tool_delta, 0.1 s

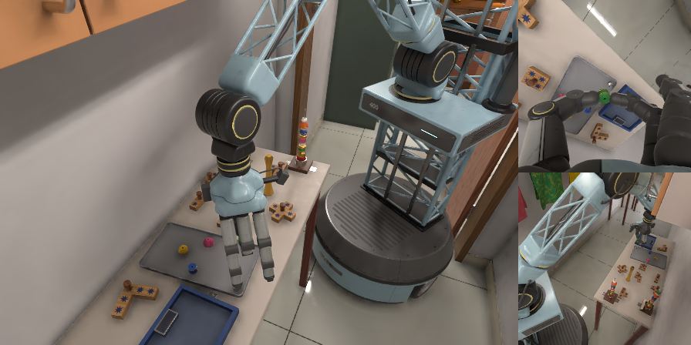R -40 542 439, 5 99 -13, 23 -14 -96, 15, tips 0 -21 158, 30 95 176, 0 18 160, -30 95 176. Base. Camera 1357, -1 63 77, 100 1 0

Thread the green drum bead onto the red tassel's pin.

R546469477500499518485t500503499i500500500m500495498r500500500 B500500500
